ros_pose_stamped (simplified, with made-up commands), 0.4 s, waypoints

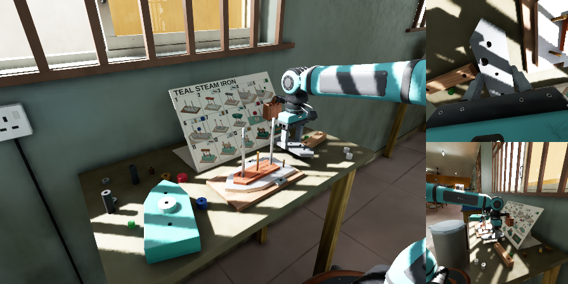R 476 11 51, 0 0 -100, -11 99 0, 59. Camera -101 584 448, 82 -37 -44, -43 -90 -5
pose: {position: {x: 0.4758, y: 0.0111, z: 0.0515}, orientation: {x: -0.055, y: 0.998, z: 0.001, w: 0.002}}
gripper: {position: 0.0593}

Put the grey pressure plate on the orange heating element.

pose: {position: {x: 0.4677, y: 0.0246, z: 0.1753}, orientation: {x: 0.197, y: 0.980, z: 0.001, w: 0.001}}
gripper: {position: 0.0492}
